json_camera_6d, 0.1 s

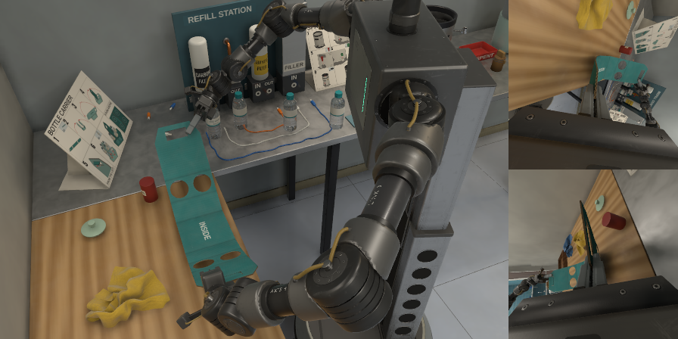R -226 -134 1586, -47 85 -25, -16 20 97, 2. L -105 277 1103, -23 -1 97, -25 -97 -7, 2. Base. Camera 1144, -5 -75 -66
{"right": {"position": [-0.226, -0.134, 1.586], "rotation": [-0.867, -0.497, -0.047, -0.165, 0.197, 0.967], "gripper": 0.002}, "left": {"position": [-0.105, 0.277, 1.103], "rotation": [-0.940, 0.258, -0.224, -0.248, -0.966, -0.072], "gripper": 0.002}, "base": [0.000, 0.000, 0.000]}

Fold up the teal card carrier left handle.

{"right": {"position": [-0.219, -0.114, 1.572], "rotation": [-0.843, -0.504, -0.190, -0.222, 0.004, 0.975], "gripper": 0.000}, "left": {"position": [-0.113, 0.265, 1.124], "rotation": [-0.940, 0.254, -0.226, -0.286, -0.950, 0.124], "gripper": 0.000}, "base": [0.000, 0.000, 0.000]}
